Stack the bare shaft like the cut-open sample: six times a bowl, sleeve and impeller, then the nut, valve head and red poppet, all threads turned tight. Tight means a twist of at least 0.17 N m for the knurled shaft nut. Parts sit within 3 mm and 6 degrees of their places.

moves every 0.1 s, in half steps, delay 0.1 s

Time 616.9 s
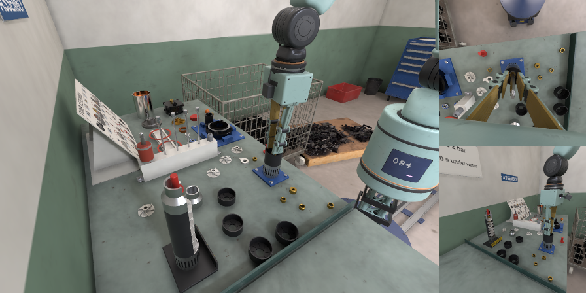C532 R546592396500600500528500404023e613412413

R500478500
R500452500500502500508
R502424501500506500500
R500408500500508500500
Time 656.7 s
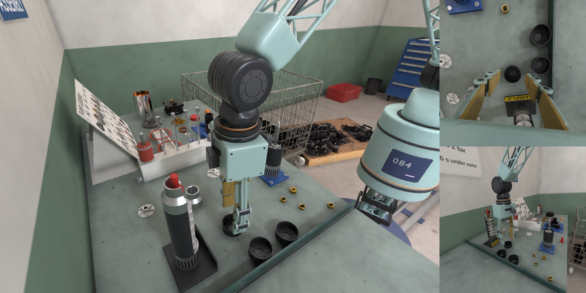C532 R509607340500600500528500404074e589445379

R500516500
R500532500
R500540500
R500532500
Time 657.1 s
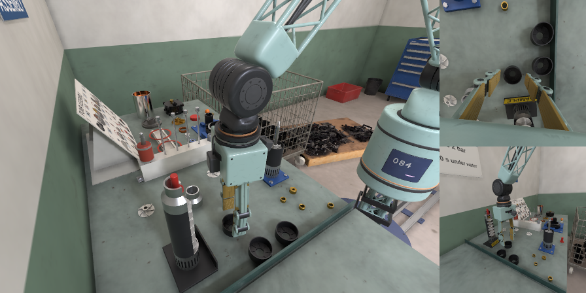C532 R509612340500600500528500404074e588446378

R500522500
R500516500
hold
hold
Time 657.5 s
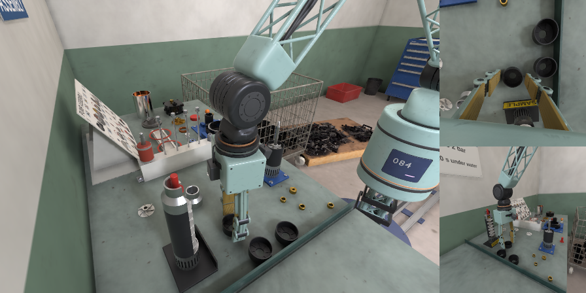C532 R509616340500600500528500404074e586450377

hold
R498500499500500500479
hold
R500500500
hold
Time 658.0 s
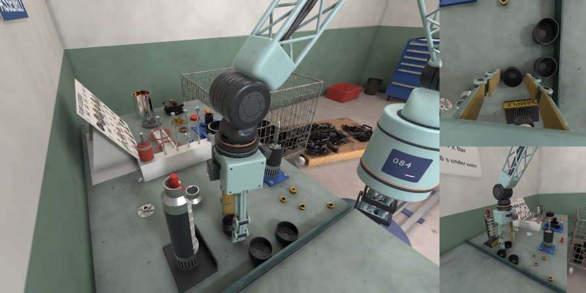C532 R509616340500600500528500404074e585450377

hold
hold
R500488500
R501466503500500500495
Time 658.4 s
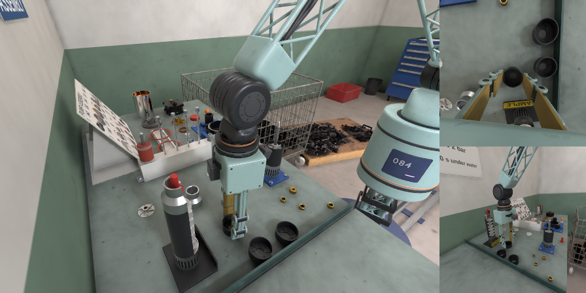C532 R509616340500600500528500404057e586450377

R508440511
R517424527
R528416542
R536414553
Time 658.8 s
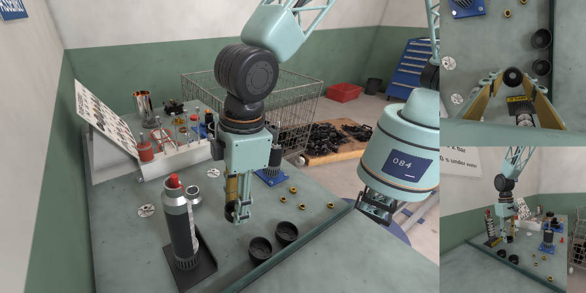C532 R511603344499600500528500404057e591441381

R538418556
R541422560
R542426563
R543426565
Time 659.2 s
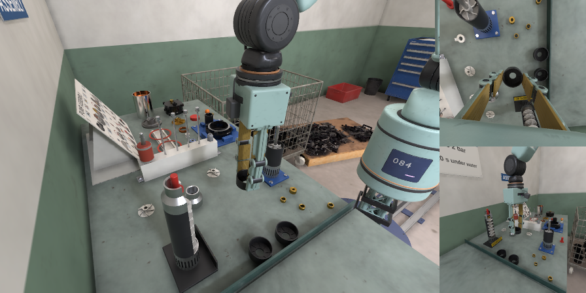C532 R518587354498600499528500404057e602426391

R545428569
R547432570
R547434570
R548436572
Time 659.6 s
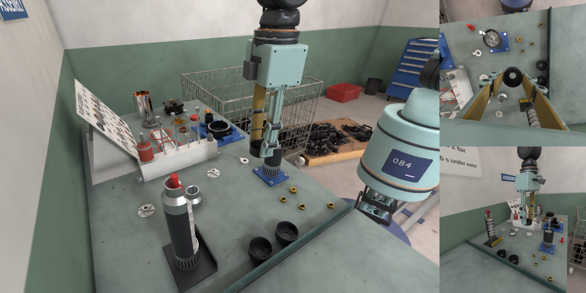C532 R529570370498600499528499404057e615413402

R549442575
R550446578
R549460575
R546476567
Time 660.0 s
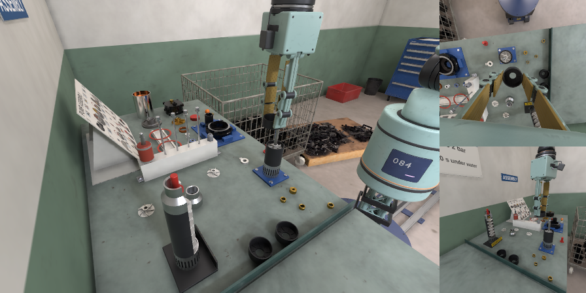C532 R538559384498600499528499404057e629402413

R534498552
R520518531
R509524514
R503514504
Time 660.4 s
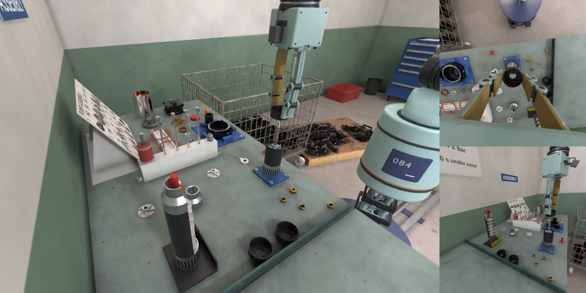C532 R546559396499600499528499404057e635398418

hold
R500500500
hold
R500510500
R500524500
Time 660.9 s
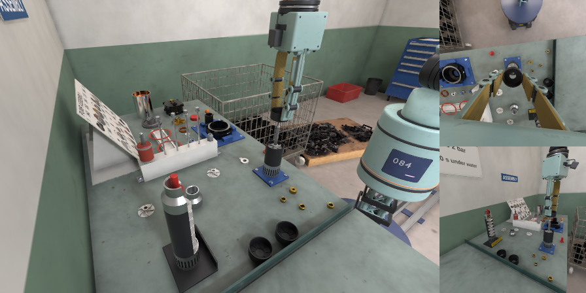C532 R546559396500600500528500404057e634399418

R499544502
R500560500
R500570500
R500572500
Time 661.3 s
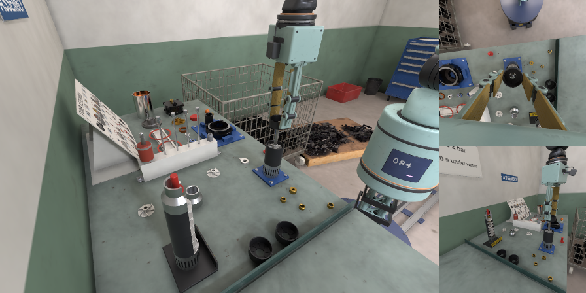C532 R546568396500600500528500404057e629402417

R500562500
R500546500
R500528500
R502518501
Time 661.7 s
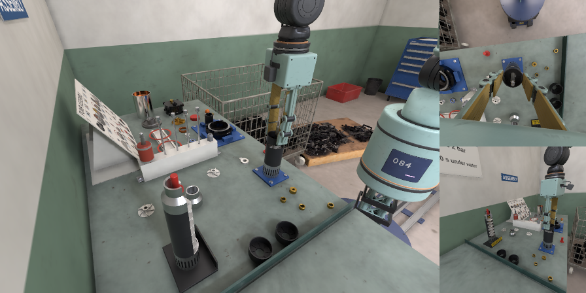C532 R546581396500600500528500404057e620407415

R502510501
R500504500
hold
hold
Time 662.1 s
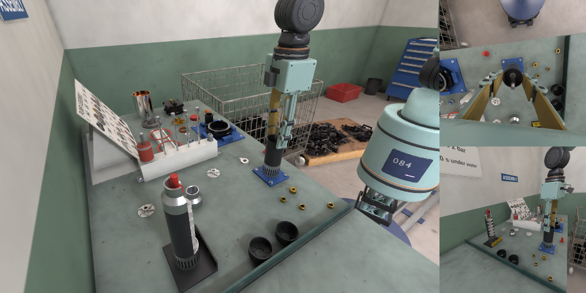C532 R546584396500600500528500404057e619408414

hold
R500502500500500500510
hold
hold
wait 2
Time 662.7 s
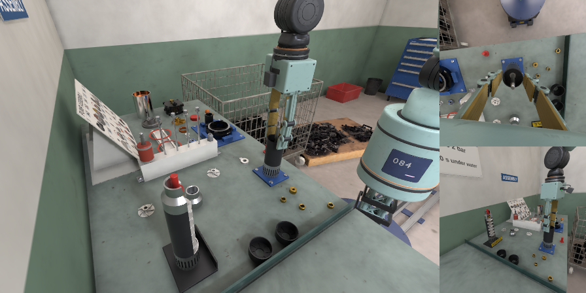C532 R546584396500600500528500404063e619408414

hold
R500488500
R500468500
R500444500500500500464
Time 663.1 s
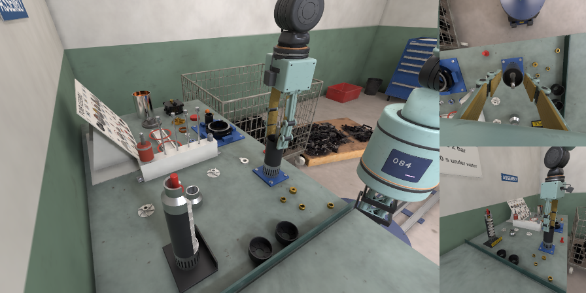C532 R546583396500600500528500404067e619408414

R500424500
R501412498
R502408496
R503420486
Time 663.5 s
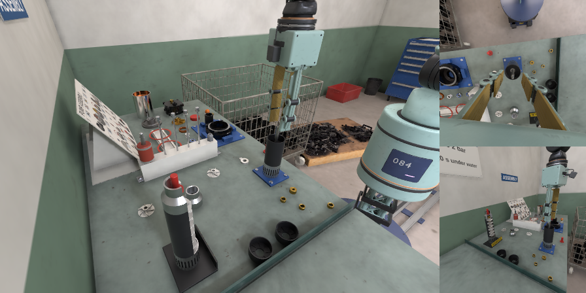C532 R546566396499600500528500404048e629401417

R502442470
R506472449
R506498433
R508528425
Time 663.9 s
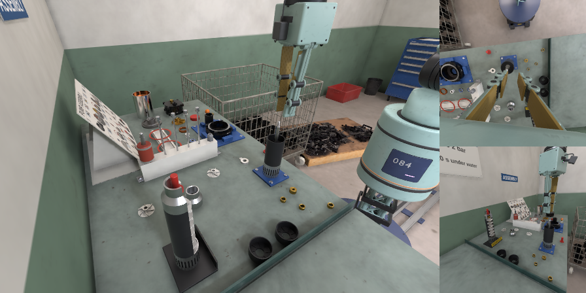C532 R547555388499600500528500404031e637398416

R509554428
R509574435
R506584445
R505592455
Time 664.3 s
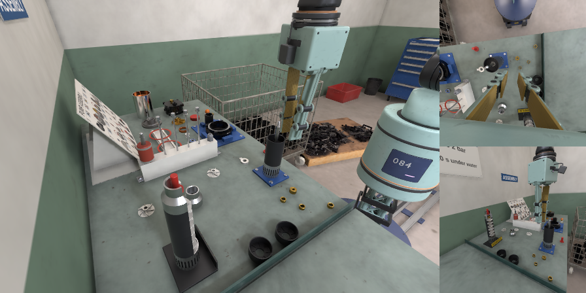C532 R549567373500600501528501404031e631402407

R504596466
R503600472
R502600479
R502598488
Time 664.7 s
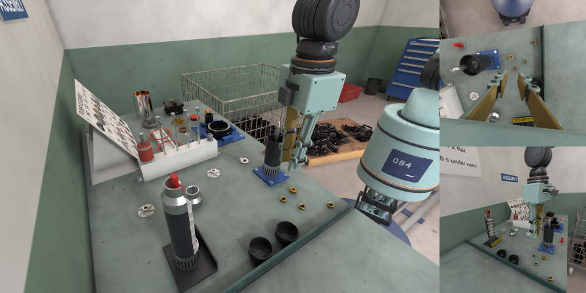C532 R550585367500600501528501404031e620411397

R501592494
R502576496
R503554499
R502530501
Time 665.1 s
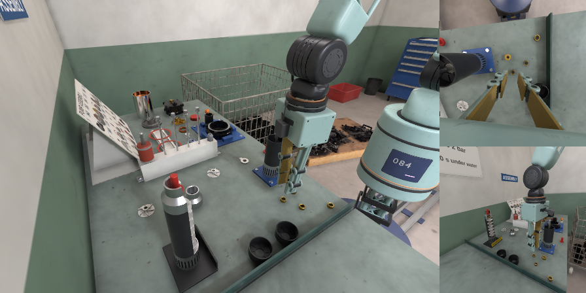C532 R550606364500600501528501404031e608421391

hold
hold
R500498500
hold
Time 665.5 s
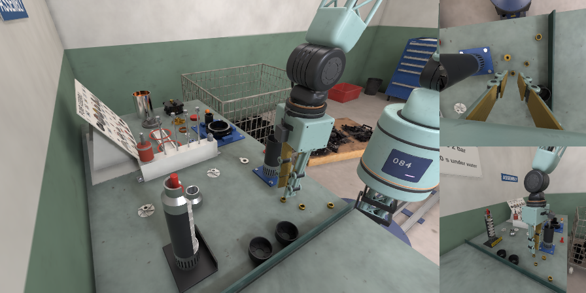C532 R550608365500600500528500404031e606423390

R500510500
R500524500
R498536499
R500540500
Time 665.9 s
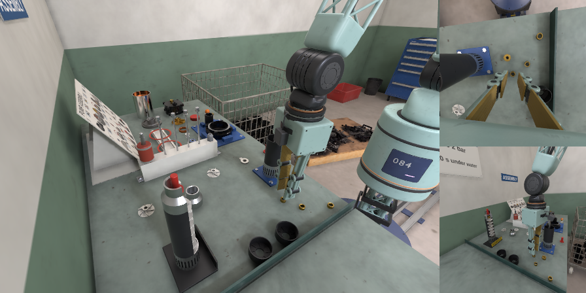C532 R550611365500600500528500404031e605424390

R500536500
R500524500
R500512500
hold
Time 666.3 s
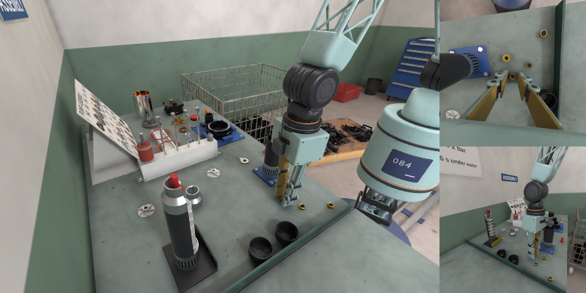C532 R550618364500600500528500404031e600429388

hold
R500500500500500500481
R500500500
hold
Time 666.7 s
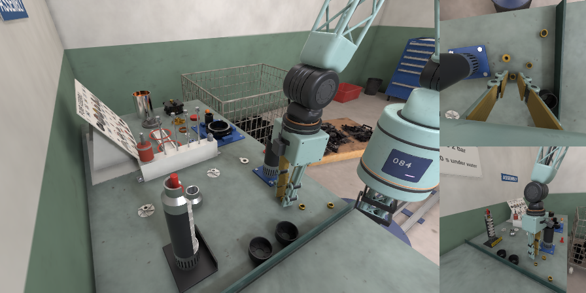C532 R550618364500600500528500404030e600429388

hold
R500496500
R500478500500500500494
R502454501
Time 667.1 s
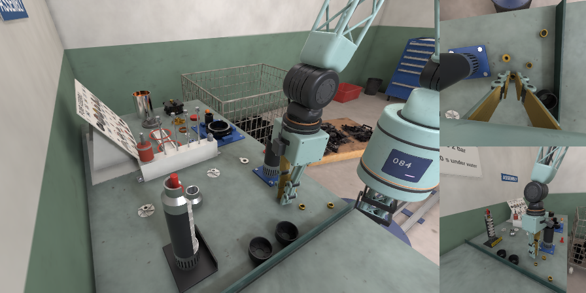C532 R550618364500600500528500404017e600429388

R501428503
R499412506
R499402511
R498398517
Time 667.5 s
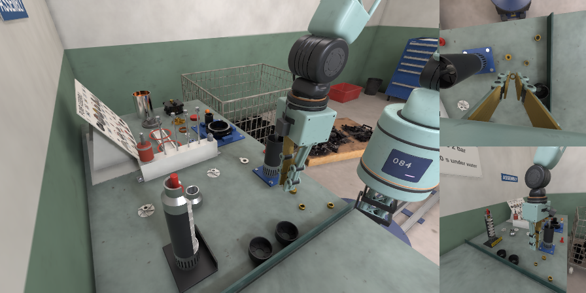C532 R550602365499600500528500404017e609420392

R497398523
R496400529
R496406538
R495410549
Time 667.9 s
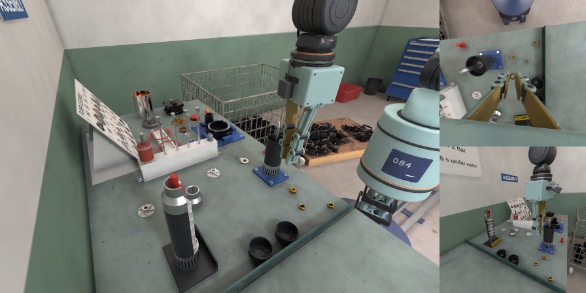C532 R549580371499600499528500404017e622409401

R490418562
R490428571
R490448579
R490466579
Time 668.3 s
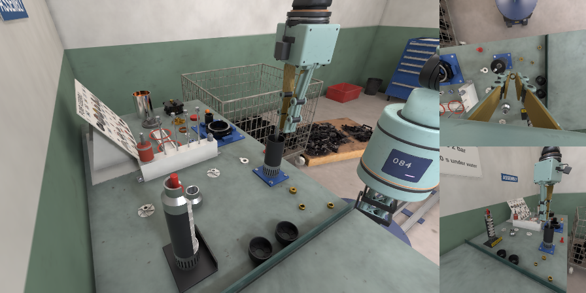C532 R548563384499600499528499404017e632401411

R492490563
R494506542
R496512521
hold
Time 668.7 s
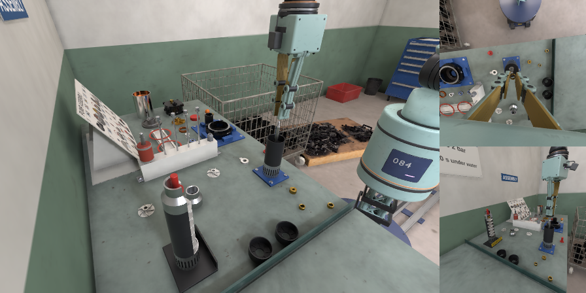C532 R546561396500600499528499404017e633399418

hold
hold
R500510500
R500518500
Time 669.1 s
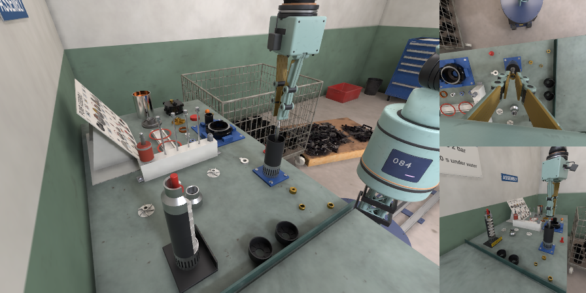C532 R546562396500600500528500404017e633399418

R500524500
R500522500
R500522500
R500522500
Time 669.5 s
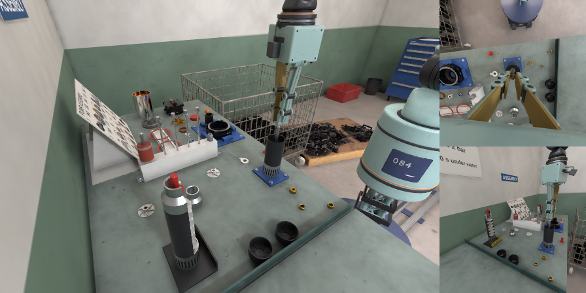C532 R546567396500600500528500404017e630401417

R500522500
R500524500
R500534500
R500544500
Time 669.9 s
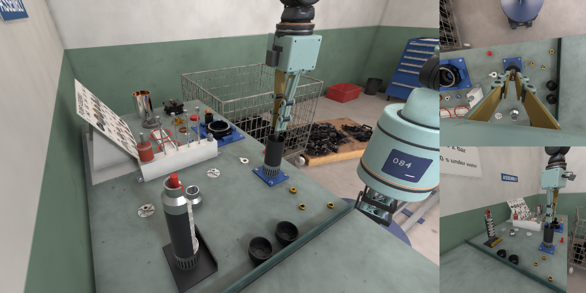C532 R546571396500600500528500404017e627403416

R500544500
R500534500
R500516500
hold
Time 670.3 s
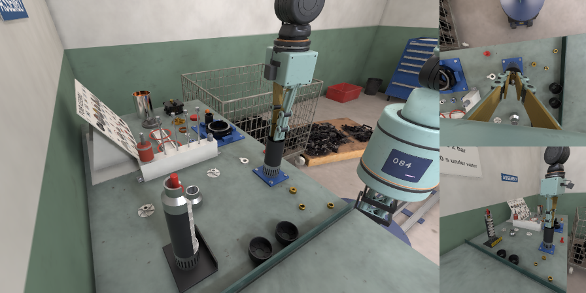C532 R546580396500600500528500404017e622406415

hold
hold
R500500500500500500510
R500500500500500500506
hold
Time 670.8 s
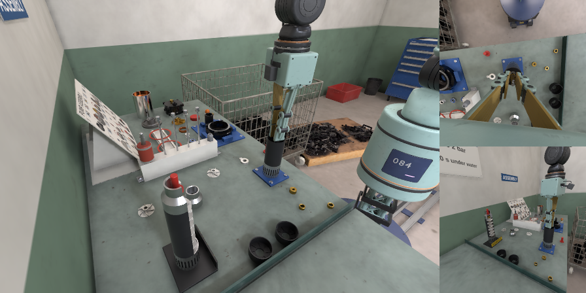C532 R546580396500600500528500404017e621406415

hold
R500498500
R500480500
R500458500500500500508
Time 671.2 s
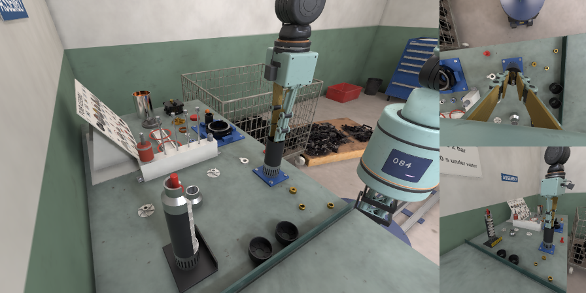C532 R546580396500600500528500404023e621406415

R500434500
R498422499500498500500
R496428500
R488444501501498498500
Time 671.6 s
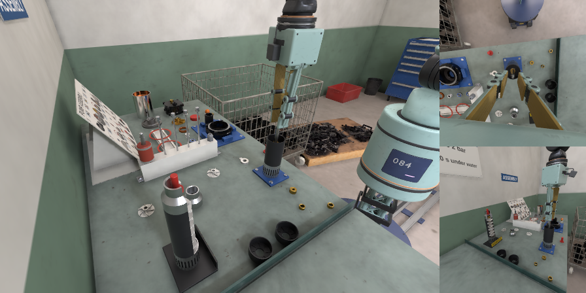C532 R546567396499600500529500404031e630401417

R468474501501498498500
R450502501501496498500
R431530502
R421546504500496500500
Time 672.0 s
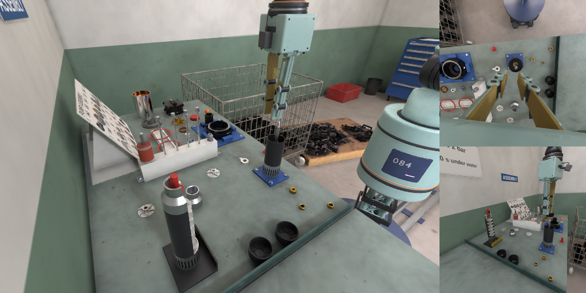C532 R538561396500600500531500405031e629401417

R419558503499496502500
R420564501499496502500
R422570502
R426572504500496504500
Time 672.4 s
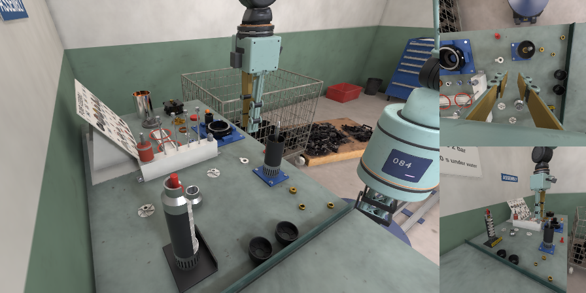C532 R522573397502600500533500406031e612412416

R428572503500496504500
R429574501500496504500
R431578502500496504500
R436578502499496506500
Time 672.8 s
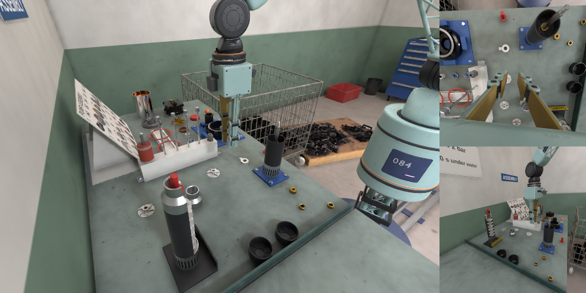C532 R507589398502600500536499407031e595426414

R444576503499496506500
R454572501
R469558499500498504500
R482542500
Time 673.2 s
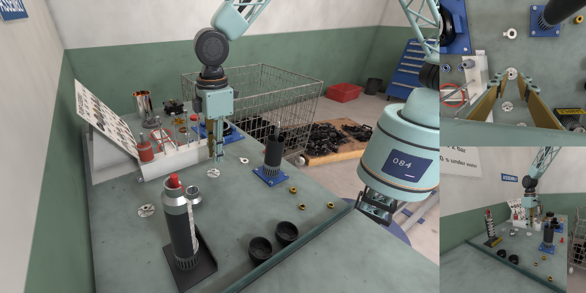C532 R496604398502600500538499408031e582440414

R493522501
hold
hold
hold
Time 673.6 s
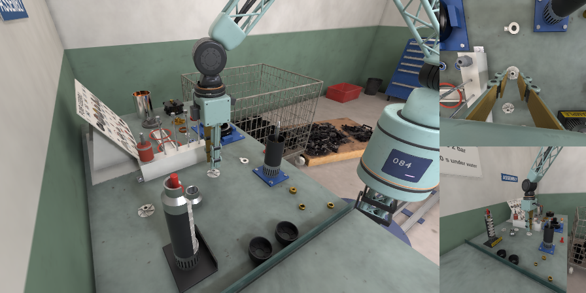C532 R494608398500600500539500408031e579443413

R500516500
R499532502
R499540502500502500500
R500534500
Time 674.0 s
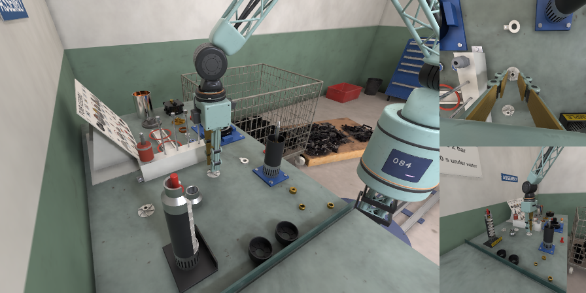C532 R494613398500600500538500408031e578445413

R500522500
R500516500
hold
hold
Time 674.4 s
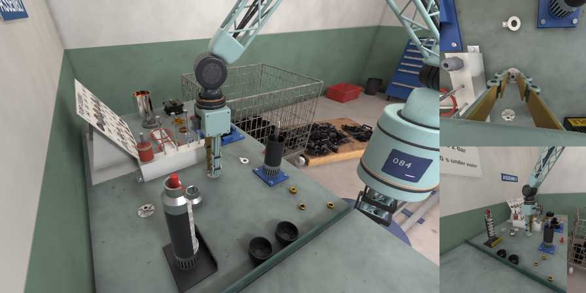C532 R494617398500600500538500407031e575448413

hold
R500500500500500500478
hold
hold
hold
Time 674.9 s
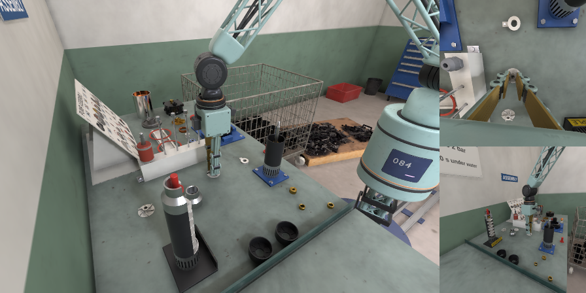C532 R494617398500600500538500407016e575448413

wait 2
R500496500
R503478499
R507454499
R521428499500496500500
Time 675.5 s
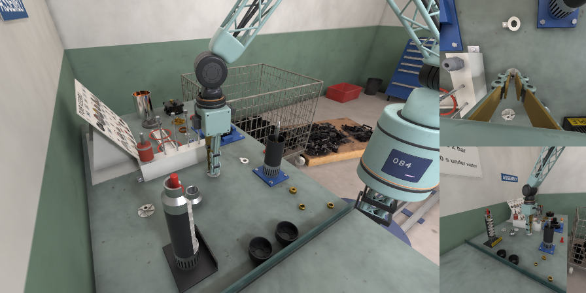C532 R494616398500600500538500407015e576447413

R534412500500492500500
R548406498501490498500
R557408498500490496500
R563412497500490496500
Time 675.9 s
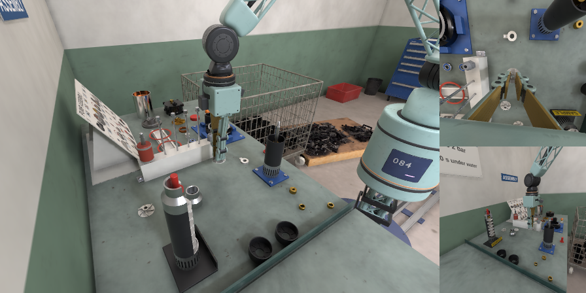C532 R499601398498600500541501409015e587433414

R567412497500490496500
R572416497502490496500
R574418496500490496500
R577420495500490496500
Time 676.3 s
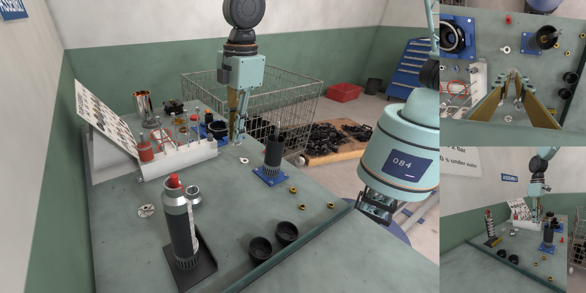C532 R515580397498600500549501413015e604418415

R578424498501490494500
R582432498501490494500
R583438496500490496500
R577456495500492496500
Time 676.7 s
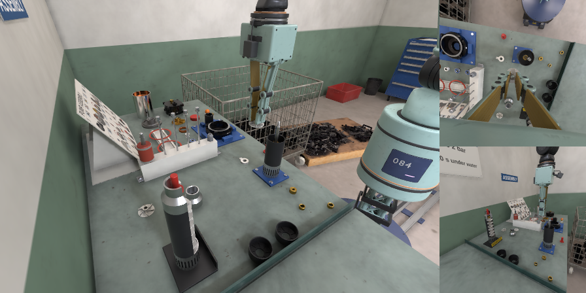C532 R529565397498600500554501416015e623405417

R565478496500494496500
R544506498
R525522500
R507520499
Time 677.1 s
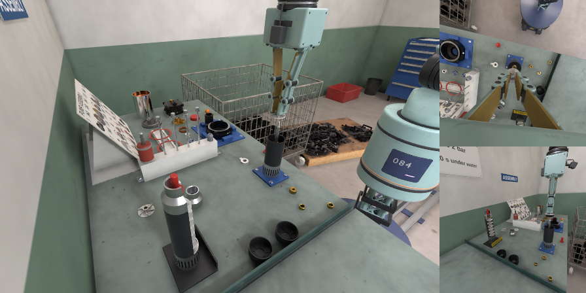C532 R545558396498600500559501419015e635398418

hold
hold
hold
R500510500
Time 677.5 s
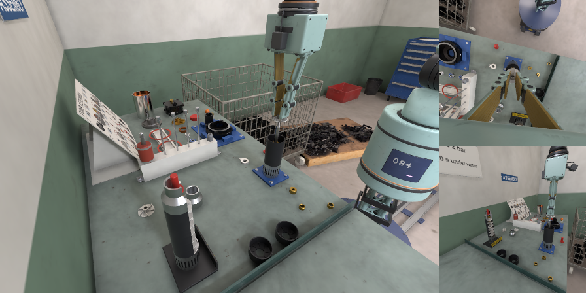C532 R546561396500600500559500419015e633399418

R500520500
R500524500
R500522500
R500520500
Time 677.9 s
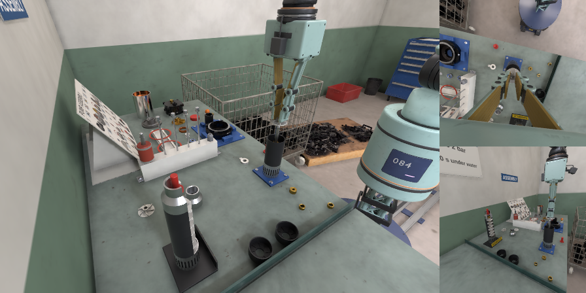C532 R546564396500600500559500419015e631400417

R498522499
R500524500
R500528500
R500538500
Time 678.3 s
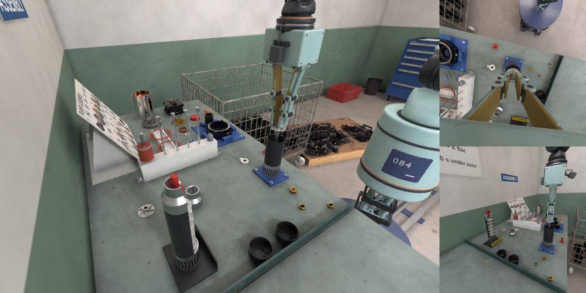C532 R546568396500600500559500419015e628402417

R500546500
R500544500
R500536500500498500510
R500518500500498500506
